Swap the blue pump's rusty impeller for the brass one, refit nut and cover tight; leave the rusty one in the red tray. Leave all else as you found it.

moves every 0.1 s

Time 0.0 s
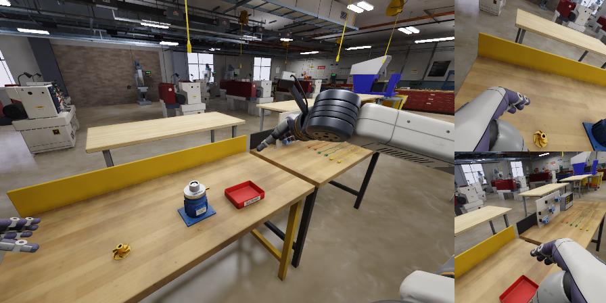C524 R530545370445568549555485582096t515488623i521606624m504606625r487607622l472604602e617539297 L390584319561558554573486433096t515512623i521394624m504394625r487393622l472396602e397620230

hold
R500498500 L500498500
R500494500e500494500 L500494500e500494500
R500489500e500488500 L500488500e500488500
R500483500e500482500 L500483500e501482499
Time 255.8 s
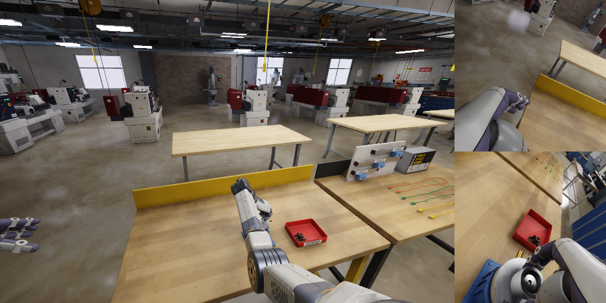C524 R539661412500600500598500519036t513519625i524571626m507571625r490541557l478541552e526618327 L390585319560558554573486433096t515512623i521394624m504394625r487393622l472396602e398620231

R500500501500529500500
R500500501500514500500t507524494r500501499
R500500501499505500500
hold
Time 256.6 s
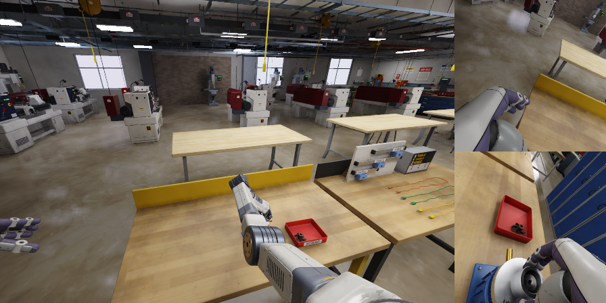C524 R539661412501600501599499484036t514520624i524571626m506571625r490543555l478542551e524608333 L390585319561558554573486433096t515512623i521394624m504394625r487393622l472396602e397620230

hold
hold
R501500502499498501500t504514497i499493498m499494498
R501500502499495501500t501502500i500499500m500499500
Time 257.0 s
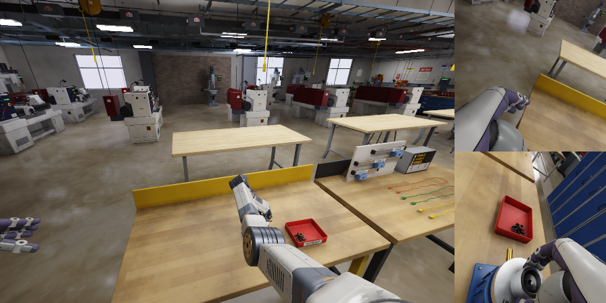C524 R539661412500600500599500485037t515519624i524571625m506571625r490543555l478542551e525609333 L390585319561558554573486433096t515512623i521394624m504394625r487393622l472396602e397620230

R501500502499488501500t500498500i500502500m500502500
R500500502499480500500t500497500i500504500m501504500
R500500501499469500500t500496500i500507500m500506500r500499502l500499501
R500501500500459500500i500505500
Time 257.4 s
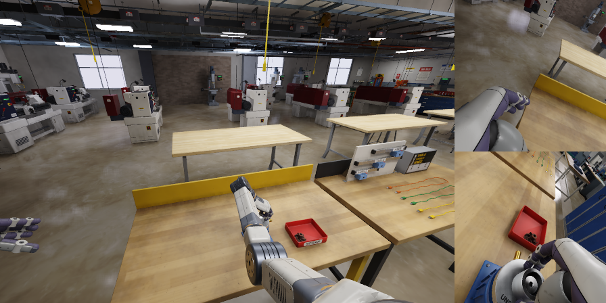C525 R539661412500600499598500518046t514515625i524577626m506576626r490542556l478541551e526617326 L390585319561558554573486433096t515512623i521394624m504394625r487393622l472396602e397620230

R500501499500452501500t501500500r500499505l501498505
R500500499500448500500r500499504l500499503
R500499500500446500500r500499507l501499506
R500500500500446500500t500501500i500499500
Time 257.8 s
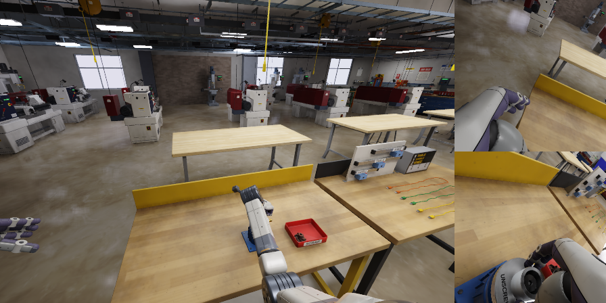C524 R539661412500600499563500578047t515515625i524578626m506578626r490541563l478540557e536631314 L390585319561558554573486433096t515512623i521394624m504394625r487393622l472396602e397620230

R500500500500445501500r500499504l501499504e545513483
R501500500500445501500r500500502
R501499500500445501500
R501500501500446501500
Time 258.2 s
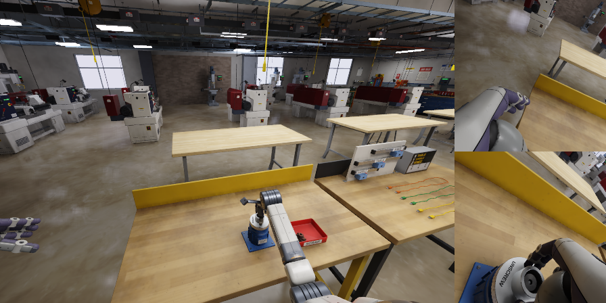C524 R538661411501600499492501600047t515516625i524577626m506578626r490540566l479539559e554634310 L390585319561558554573486433096t515512623i521394624m504394625r487393622l472396602e397620230

R501500501500445501500
R500500501500446501500
R501500501500445501500
R501499501499448502500
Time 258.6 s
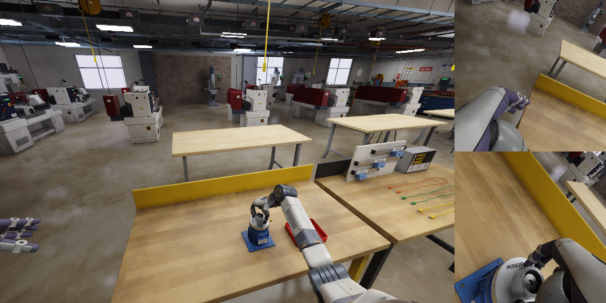C524 R539661412502600501426501568047t515516625i524577626m506578626r490540566l479539559e567626316 L390585319561558554573486433096t515512623i521394624m504394625r487393622l472396602e397620230

R501499500499458502500
R500499500500472501500
R500499500500486501500
R501499500
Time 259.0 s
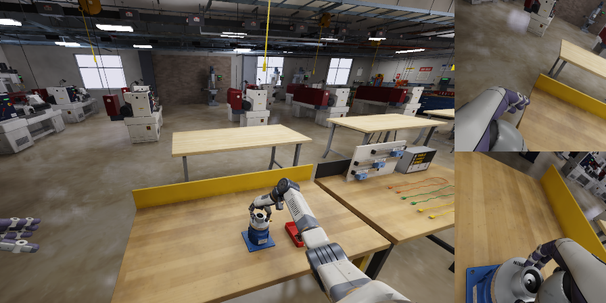C524 R539661412500600500408500539046t515516625i524577626m506578626r490540566l479539559e567618324 L390585319561558554573486433096t515512623i521394624m504394625r487393622l472396602e397620230

hold
R500500500500500500500
hold
Rt500505500i500495500m500494500
hold
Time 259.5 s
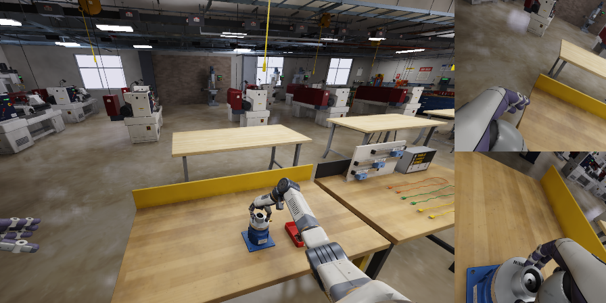C524 R539661412500600500408500539045t515517625i524576626m506577626r490540566l479539559e567617325 L390585319561558554573486433096t515512623i521394624m504394625r487393622l472396602e397620230

R500500500500501500500t500505500i500494500m500494500
R500500500500503500500t500500499i500499500m500494500
R501500500500508500500t500505499i499497499m500497499
R501500500500515500500t501513498i499493499m500494498r500500498l500501498
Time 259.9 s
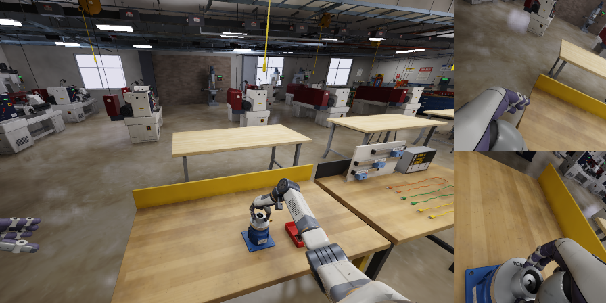C524 R539661412500600500410500543039t515519624i524573626m506571626r490540566l479539559e567618324 L390585319561558554573486433096t515512623i521394624m504394625r487393622l472396602e397620230

R501500499500525499500t502517497i499492498m500494497r500500497l500500497e500519482
R500500499500535499500m500493497l501500497
R500500500500545500500i499491498m500492497r500500497l501500497
R500500500500550500500t503517496i499490498m500491497r500500497
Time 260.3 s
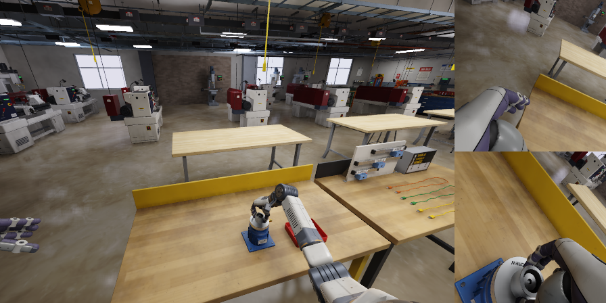C524 R539661412501600500431500573036t514521624i524573625m506571625r490540563l479539557e567627315 L390585319561558554573486433096t515512623i521394624m504394625r487393622l472396602e397620230

R500500500500553500500t503520496i499489498m500490497l500500498e474523481
R499500500500555500500t503522495i498488498m499489497r500500497l500500498
R499500500500555500500l500500498
R499500501500555500500t504522495r499501497l500501498
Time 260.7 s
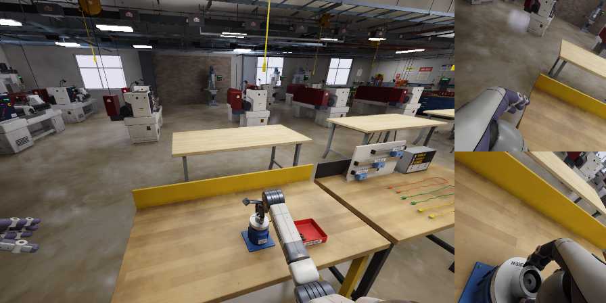C524 R539661412500600500506500600035t514521624i524572625m506571625r491540559l479539553e555634310 L390585319560558554573486433096t515512623i521394624m504394625r487393622l472396602e397620230

R499500501500555499500l500501498
R499500501500556499500
R499501501499555499500m500491497r500501499l500501499
R499501502499555499500
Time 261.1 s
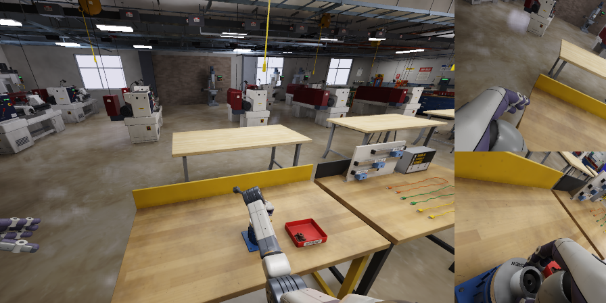C524 R539661412499600500566500575035t514520624i523572625m505570625r490541557l479540552e537631314 L390585319560558554573486433096t515512623i521394624m504394625r487393622l472396602e397620230

R499500502499555499500
R500500502499555499500r500501499l500501499
R500500502499548499500
R500500502500535499500
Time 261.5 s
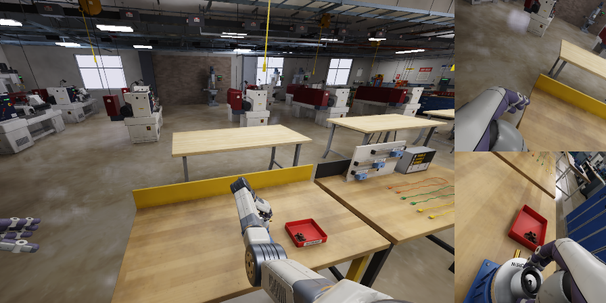C524 R539661412500600500599500510035t513520624i523571625m505570625r490542556l478542551e525616328 L390585319560558554573486433096t515512623i521394624m504394625r487393622l472396602e398620231

R500500502500521500500t507523495
R501500501500510500500
hold
hold
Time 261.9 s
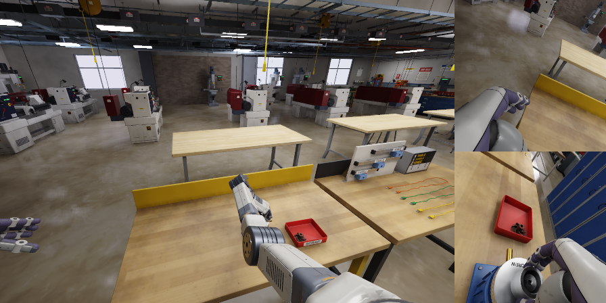C524 R539661412500600501599500484036t513520624i523571626m505570625r490542556l478542551e524609333 L390585319561558554573486433096t515512623i521394624m504394625r487393622l472396602e397620231

hold
R500501501500500500500
hold
hold
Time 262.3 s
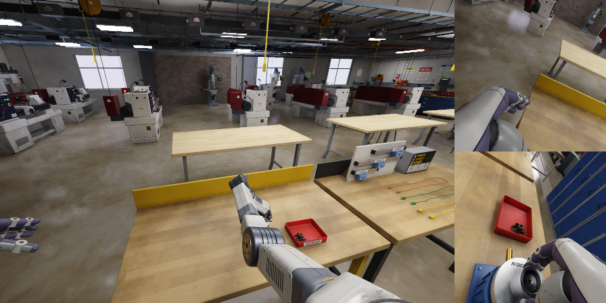C524 R539661411501600501599500483035t514520624i523572626m505570625r490542556l478542551e524609333 L390585319561558554573486433096t515512623i521394624m504394625r487393622l472396602e397620231

hold
R501500502499498501500t504514497i499493498m500494498
R501500502498494501500t501502500i500499500m500499500
R501500502499488501500t500498500i500502500m500502500
R501500502499480500500t500497500i500504500m500504500
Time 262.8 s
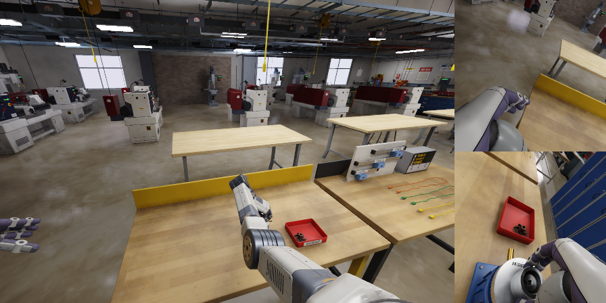C524 R539661412500600500600500491039t514518625i523573626m505571626r490542556l478542551e524611331 L390585319561558554573486433096t515512623i521394624m504394625r487393622l472396602e397620230

R500501501499469500500t500496500i500505500m500506500r500499502l500499501
R499501500499459500500t501497500m501505500r500497503
R500500499500452500500r500498506l501498505
R501500500501448500500t501501500l501499504
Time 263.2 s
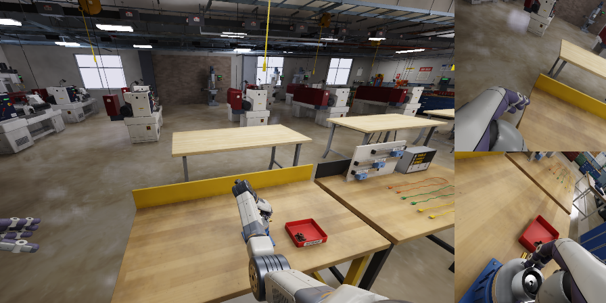C524 R539661412500600499591501541048t514515625i523577626m506577626r490540559l478541552e529625320 L390585319561558554573486433096t515512623i521394624m504394625r487393622l472396602e397620230

R501500500501446500500l501499506
R500500500500446500500r500500502l500499504
R500500500500446500500r500500502l500499504
R500500501500446501500r500500502l500500502e547505491
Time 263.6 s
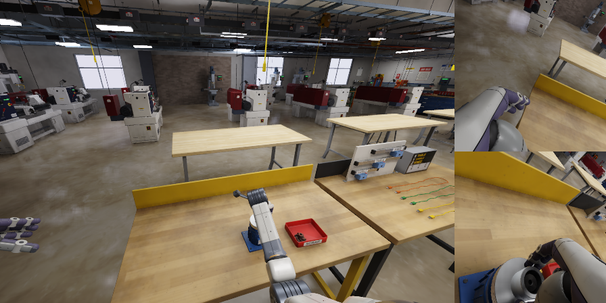C524 R539662412501600500540500592046t515516625i523578626m506578625r490540563l478539558e543635310 L390585319561558554573486433096t515512623i521394624m504394625r487393622l472396602e397620230

R501500501500445501500r500500502
R501499500500445501500i501500500r500500502
R501500500500446501500
R500500501499447501500
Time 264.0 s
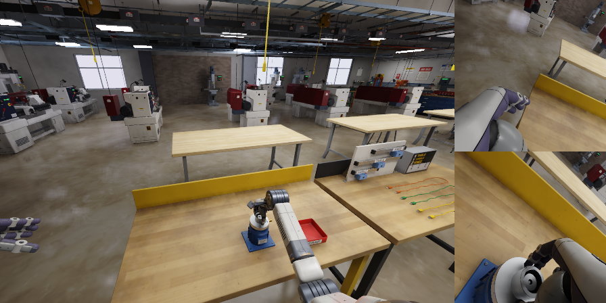C524 R539661412501600500476500597046t515516625i524578626m506578625r490540565l478539559e561632311 L390585319561558554573486433096t515512623i521394624m504394625r487393622l472396602e397620230

R501500501499446501500e520473526
R500499501499448501500
R500499501500458502500
R501499500500472501500
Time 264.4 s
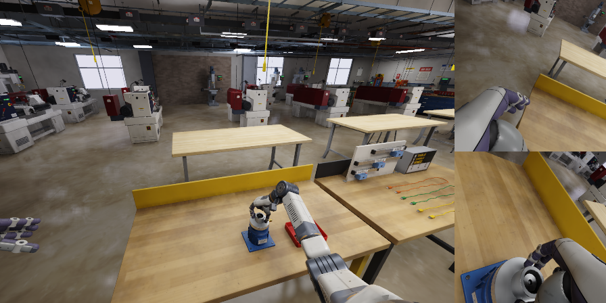C524 R539661412501600500415501553046t515516625i524578626m506578625r490540566l478539560e566621321 L390585319560558554573486433096t515512623i521394624m504394625r487393622l472396602e397620230

R501500500500486501500
hold
R501499500500499500500
hold
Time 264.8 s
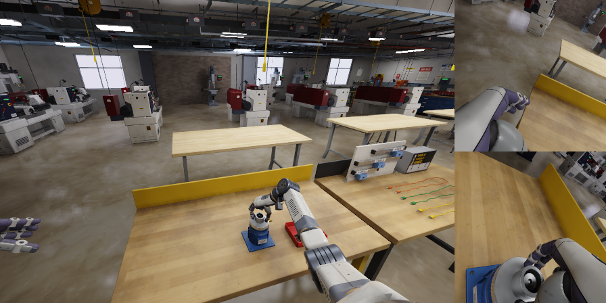C524 R539661412500600500409500541046t515516625i524578626m506578625r490540566l478539560e566618324 L390585319561558554573486433096t515512623i521394624m504394625r487393622l472396602e397620230

R500500500
Rt500505500i500494500m500495500
hold
R500500500500502500500t500505500i500494500m500495500
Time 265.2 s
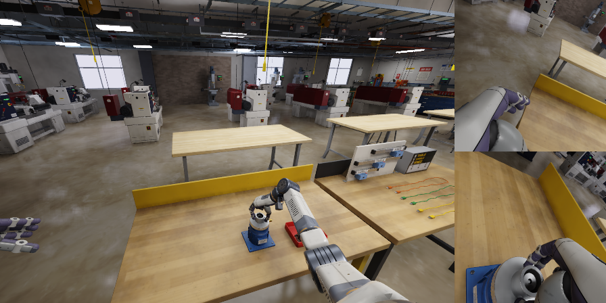C524 R539661412500600500409500541040t515519625i524574626m506574626r490540566l478539560e566618324 L390585319561558554573486433096t515512623i521394624m504394625r487393622l472396602e397620230

R500500500500503500500t500500499i499498500m500499500
R500500500500508500500t501508499i499495499m500496499r500500499l500500499
R501500500500515500500t502517496i499491498m500492497r500500497l501500497
R501500500500525500500t502523494i499488497m500490496
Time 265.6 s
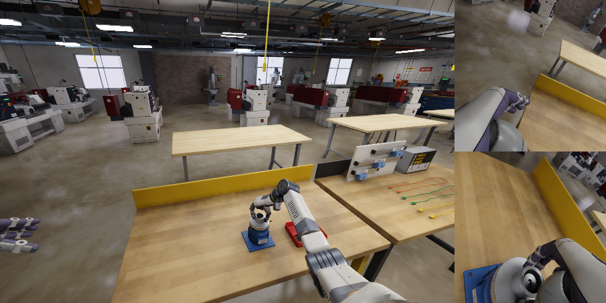C524 R539661412500600500412500548038t515520624i524573626m506573625r490540565l478539559e567621322 L390585319561558554573486433096t515512623i521394624m504394625r487393622l472396602e397620230

R500500500500535500500t502521495r500500497
R500500500500544500500t502522495i498487497m500490497r500500497l501500498
R500500500500550500500l500500498e482525476
R500500500500553500500t503522495r500500497l500500498
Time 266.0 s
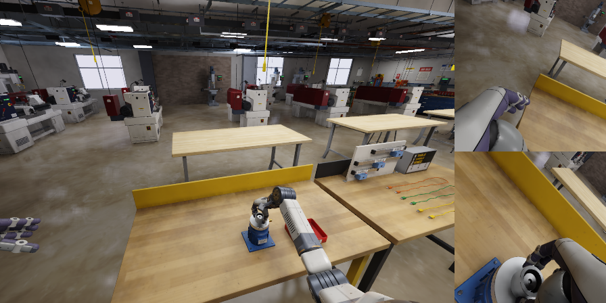C524 R539661412500600500454500589036t514521624i525572625m507572625r490540561l479540555e564630313 L390585319561558554573486433096t515512623i521394624m504394625r487393622l472396602e397620230

R500500501500555500500r500500497l500500498
R500500501500554499500
R500500501500555499500r500501498l500501498
R500500501500555499500
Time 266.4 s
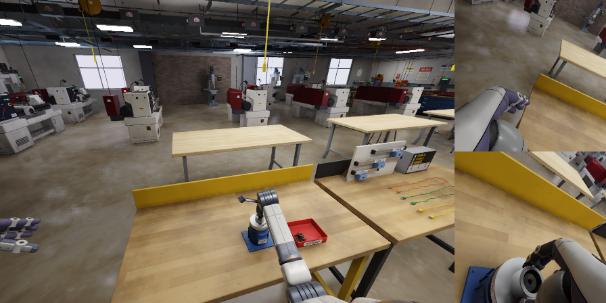C524 R539662412500600500526500596036t514521624i525572625m507571625r490540558l479540553e549635310 L390585319560558554573486433096t515512623i521394624m504394625r487393622l472396602e397620230

R500500501500555499500
R500500501500554499500t504523495i498489498r499501499l500501499
R500501501500554499500
R500500502499554500500
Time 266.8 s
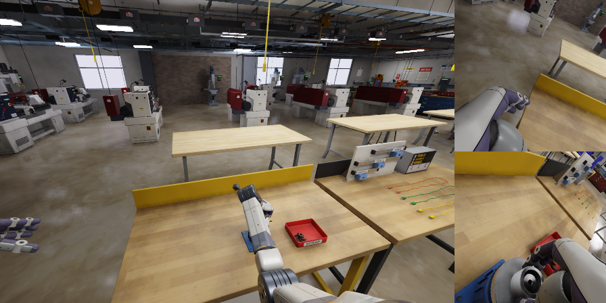C524 R539662412499600500585500552036t513520624i525571626m507571625r490541557l478541552e532629317 L390585319560558554573486433096t515512623i521394624m504394625r487393622l472396602e398620230

R500500502499554500500t506524494m499492498r500501499l500501499
R500500502499548499500
R500500501499535499500
R501500501499520500500
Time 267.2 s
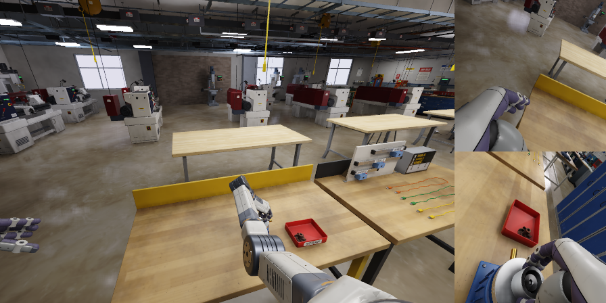C524 R539662412500600500600500492036t513521624i524571626m505572625r490542556l478542551e524612331 L390585319560558554573486433096t515512623i521394624m504394625r487393622l472396602e398620230

R501500501499510500500
hold
hold
Rt508523494i498488497m500491497r500501500
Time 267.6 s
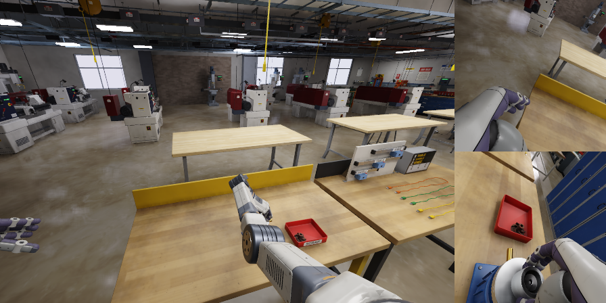C524 R539662412500600500599500484036t513521624i524571626m505572625r490542556l478542551e524608333 L390585319561558554573486433096t515512623i521394624m504394625r487393622l472396602e397620230

R500501501500500500500
hold
hold
hold
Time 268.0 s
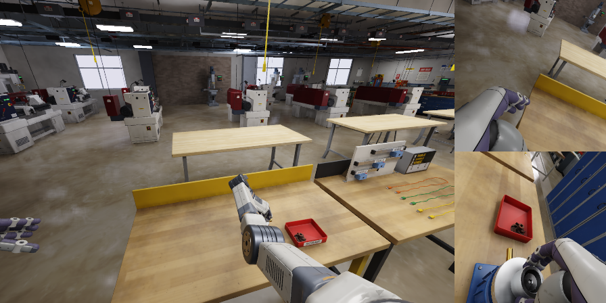C524 R538662412500600501599500483036t515521624i524572626m505572625r490543556l478542551e524608333 L390585319561558554573486433096t515512623i521394624m504394625r487393622l472396602e397620231

R501500502499498501500t505519496i498489498m501492498
R501500502499494501500t502508499i499496499m500497499
R501500502499487500500t500499500i500501500m500501500
R501500502500480500500t500498500i500503500m500503500
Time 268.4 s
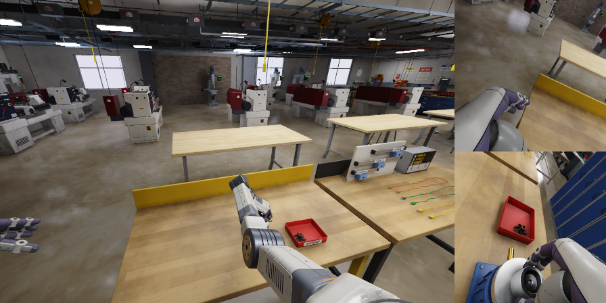C524 R539662412500600500599500488037t515520625i524572626m505572625r490543556l478542551e524611331 L390585319561558554573486433096t515512623i521394624m504394625r487393622l472396602e398620230

R501501501500469500500t500496500i500505500m500505500
R501501500499459500500t500497500i500505500m500505500r500499502l501498502
R500501499499452500500m501503500r500498506l500499503
R500500499500449500500i500501500l501498506
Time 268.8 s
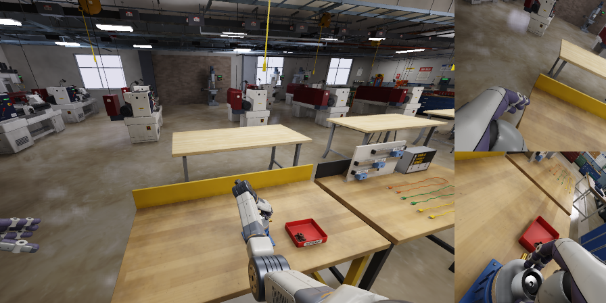C524 R539662412500600499591500541047t515516625i524578626m505578625r490541558l478541553e529625320 L390585319561558554573486433096t515512623i521394624m504394625r487393622l472396602e397620230

R500500499500446501500l500499503
R500500500500445500500t500501500r500500502
R500500501500446500500r500500502l500500502
R500500501500446501500r500500502e547506490
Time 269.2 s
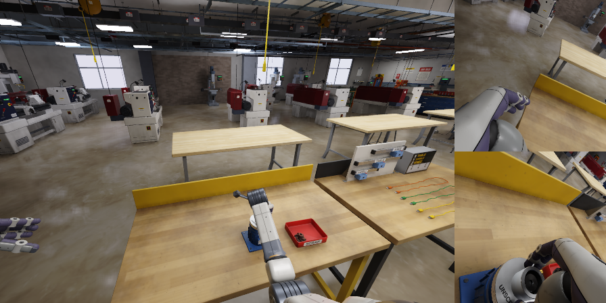C524 R539662412501600499547500588047t515516625i524578626m506578625r490541562l478540556e542635310 L390585319561558554573486433096t515512623i521394624m504394625r487393622l472396602e397620230

R501499500500447501500i500499500r500500502
R501500500500446501500r500500502l500500502
R500500500500446501500
R501500501500446501500
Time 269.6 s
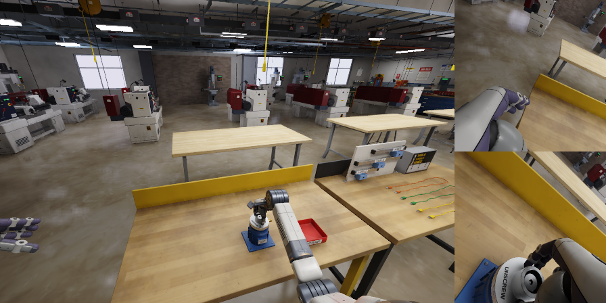C524 R538662412501600500476500597046t515516625i524577626m506578625r490541565l478540559e560632311 L390585319561558554573486433096t515512623i521394624m504394625r487393622l472396602e397620230

R501500501499447501500l501499501e521473525
R501500501499449502500
R500499500499459502500
R501499500500472501500
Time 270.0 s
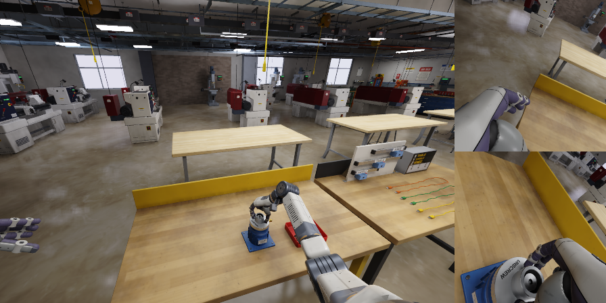C524 R539662412500600500415500552046t515516625i524577626m506578625r490541566l479539560e566621321 L390585319560558554573486433096t515512623i521394624m504394625r487393622l472396602e397620230

R501499500500486500500
hold
hold
R500500500
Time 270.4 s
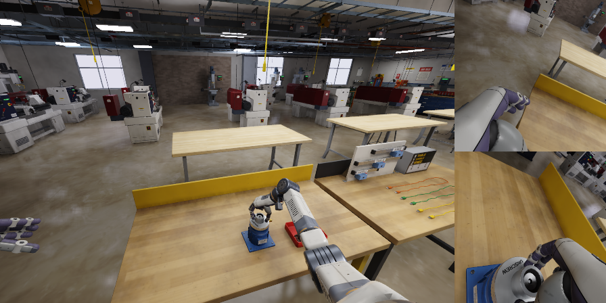C524 R539661412500600500409500541046t515516625i524577626m506578625r490541566l479539560e566619324 L390585319561558554573486433096t515512623i521394624m504394625r487393622l472396602e397620230

hold
Rt500505500i500494500m500495500
hold
R500500500500501500500t500505500i500494500m500495500
R500500500500503500500t500500499i500499500m500495500
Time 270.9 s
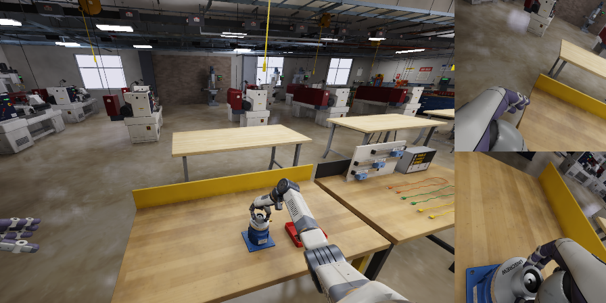C524 R539662412500600500409500542039t515519625i524573626m506573625r490541566l479539560e566619324 L390585319561558554573486433096t515512623i521394624m504394625r487393622l472396602e397620230

R500500500500508500500t500501500i500497500m500499500
R500500500500515500500t501510499i499493499m500497499r500500499l500500499
R501501499500525500500t502519496i499490497m500493497r500500497l500500497
R500501499500535500500t503524494i498488496m500490496l501500497
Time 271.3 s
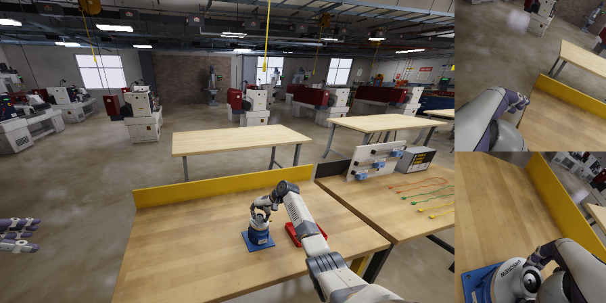C524 R539662412500600500419500559037t514520625i524572626m506572625r490540565l479539559e567623320 L390585319561558554573486433096t515512623i521394624m504394625r487393622l472396602e397620230

R500500500500544500500i498488497r500500497e491526475
R499500500500550500500t504521495i498487497r500500497l501501497
R499500500500553500500
R499500500500554500500r500500497l500500498
